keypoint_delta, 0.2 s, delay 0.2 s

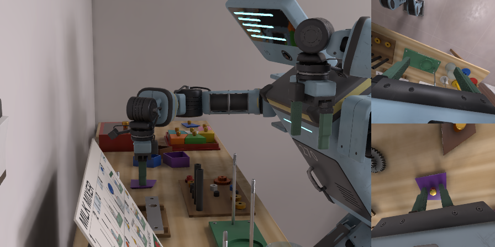R -122 516 1568, 0 100 0, -10 0 99, 30. L 259 279 1137, 0 100 0, 27 0 -96, 110. Base. Camera 537, 0 22 98, 100 -1 0

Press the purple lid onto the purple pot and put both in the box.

R499500500499500529505500470 B500500500
